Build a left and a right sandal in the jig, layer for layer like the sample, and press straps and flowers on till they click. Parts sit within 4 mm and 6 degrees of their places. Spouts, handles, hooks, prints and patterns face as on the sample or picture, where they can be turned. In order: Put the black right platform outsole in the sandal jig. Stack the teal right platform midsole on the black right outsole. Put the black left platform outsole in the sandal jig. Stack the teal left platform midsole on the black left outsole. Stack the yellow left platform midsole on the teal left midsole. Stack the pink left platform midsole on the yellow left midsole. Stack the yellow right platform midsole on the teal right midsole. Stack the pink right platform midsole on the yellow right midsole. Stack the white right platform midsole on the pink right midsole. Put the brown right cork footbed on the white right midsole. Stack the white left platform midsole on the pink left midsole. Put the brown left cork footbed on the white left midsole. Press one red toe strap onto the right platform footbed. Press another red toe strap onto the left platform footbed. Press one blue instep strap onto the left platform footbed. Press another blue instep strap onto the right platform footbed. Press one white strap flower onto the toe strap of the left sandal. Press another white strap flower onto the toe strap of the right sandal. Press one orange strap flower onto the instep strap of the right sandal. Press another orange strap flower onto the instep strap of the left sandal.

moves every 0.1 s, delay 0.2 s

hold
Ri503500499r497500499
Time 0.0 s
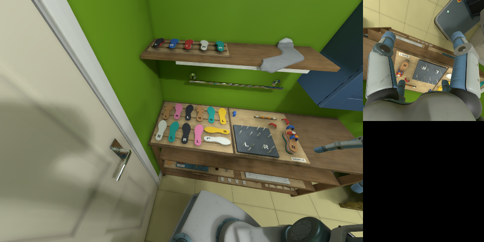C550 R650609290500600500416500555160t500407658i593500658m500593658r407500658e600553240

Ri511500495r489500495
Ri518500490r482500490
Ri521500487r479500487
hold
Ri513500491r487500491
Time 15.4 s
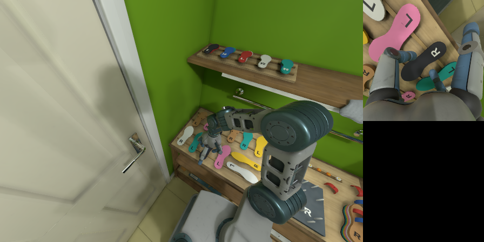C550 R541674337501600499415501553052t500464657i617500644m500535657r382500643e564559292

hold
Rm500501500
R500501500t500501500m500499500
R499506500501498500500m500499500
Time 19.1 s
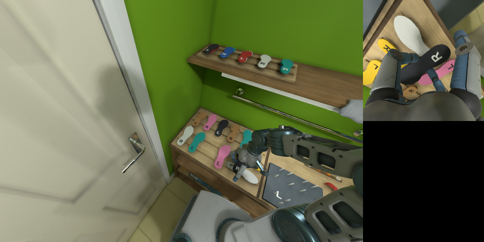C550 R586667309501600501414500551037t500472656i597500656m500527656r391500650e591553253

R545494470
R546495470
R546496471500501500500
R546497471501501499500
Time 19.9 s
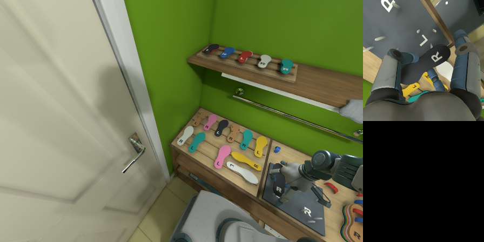C550 R625664284502600503415500552037t500472656i597500656m500527656r391500650e598553233

R545502470
R543502472
R535502478
R525501484501501499500
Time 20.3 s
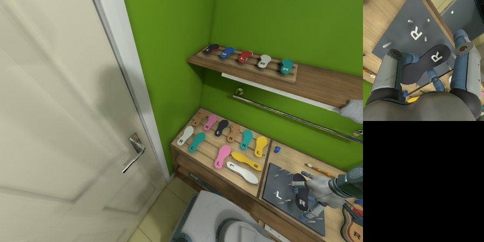C550 R645664271502600503415500553037t500472656i597500656m500527656r391500650e604555230

R513500492
R505499497
hold
hold
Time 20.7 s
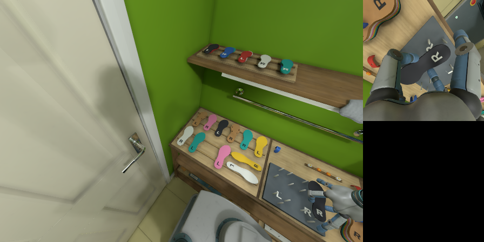C550 R654665266502600504415500553037t500472656i597500656m500527656r391500650e606555229

hold
R500505501499500500500
R500509501499500501500
R500513500
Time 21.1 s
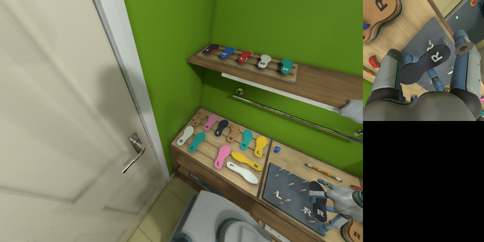C550 R654665265503600504415501553037t500472656i597500656m500527656r391500650e607556230

R500515500
R500518500
R500519500
R500516500
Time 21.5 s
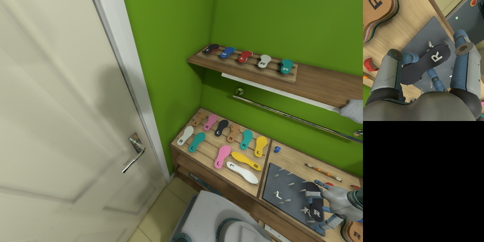C550 R654671265502600503415500553037t500472656i597500656m500527656r391500650e611557233

R500511500t500507498m500488496
Rt500502499m500496498
Rt500499500m500501500
R500500500t500497500m500503500
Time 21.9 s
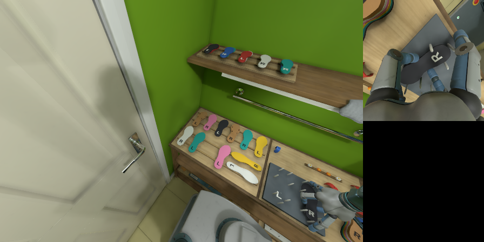C550 R654677265502600503415500553037t500472656i597500656m500528656r391500650e614559235

Rt500495500m500505500
Rt500493500i513500493m500507500r493500495
Rt500495501i515500492m500506501
Rt500497501i515500491
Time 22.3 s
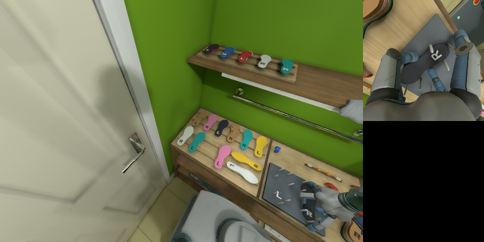C550 R654677265502600503415500553045t500467656i597500656m500532656r391500650e614559235

Ri514500490m500502501r494500495
Rt500499500i513500490r494500495
Ri510500492m500501500r494500495
Ri506500495m500501500r495500495
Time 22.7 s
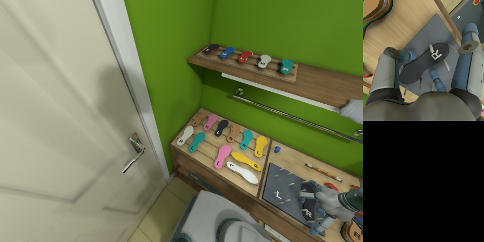C550 R654677265502600503415500553054t500463657i615500645m500536657r383500644e614559235

Rr496500496
R500498500m500499500
R500487500t500504499i499500501m500494498r500500499
R499474501t500502500i501500499m500498500r499500499
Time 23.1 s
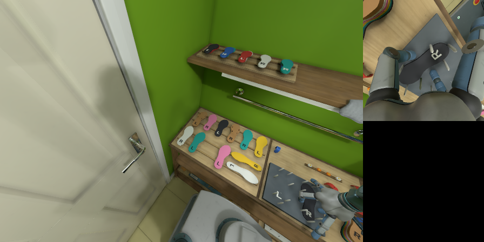C550 R654677265502600503415500553056t500463657i623500639m500537657r377500639e613559235

R498464504t500504499i499500501m500494498r501500501
R495462510t500499501i501500499m500502501r499500499
R488471524t500499501m500502501
R481483538499500501500
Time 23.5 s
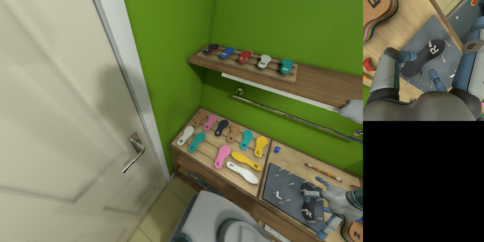C550 R654665267502600503415500553048t500466657i623500639m500533656r377500639e606555230

R477494547
R476500549e502503524
R476502548499499500500e502504526
R475503548r500500501
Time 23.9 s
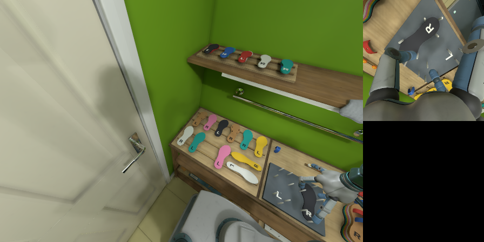C550 R645659283502600502415500553052t500464658i624500638m500535657r376500638e604555238

R475504549500499501500
R475504548
R476505548
R476507548
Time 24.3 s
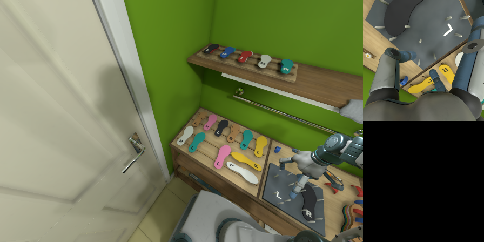C550 R635660303501600501415501553052t500464658i624500638m500535657r376500638e604557252

R476509548500499500500
R476510547
R476512547
R476513547500499501500
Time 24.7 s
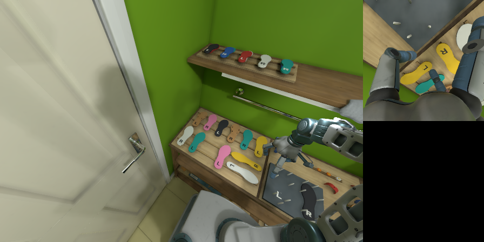C550 R624663324501600500415501552052t500464658i624500638m500535657r376500638e603560269

R477513546
R478513545
R482511536
R487507525
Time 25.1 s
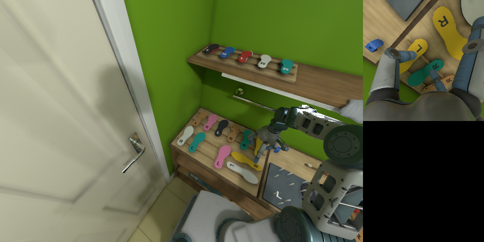C550 R614669344500600499414500551052t500464658i624500638m500535657r376500638e600567287

R494503513
R498501505
R500500501500500500500
hold
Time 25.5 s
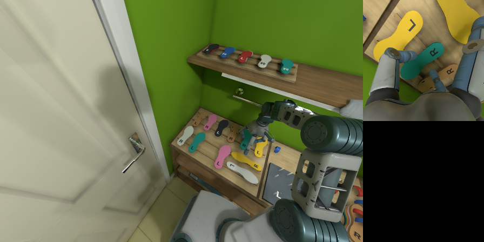C550 R609672353500600500414500551052t500464658i624500638m500535657r376500638e598569293

hold
hold
R500508500
R500516501e502509504
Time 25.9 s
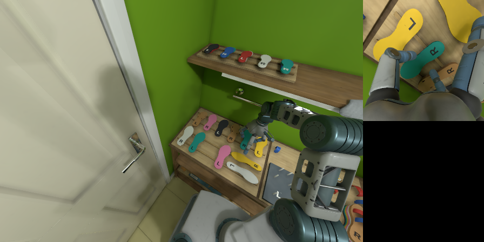C550 R609672354500600500414500551052t500464658i624500638m500535657r376500638e598569293

R500520501
R501518500
R500513500
R500509500
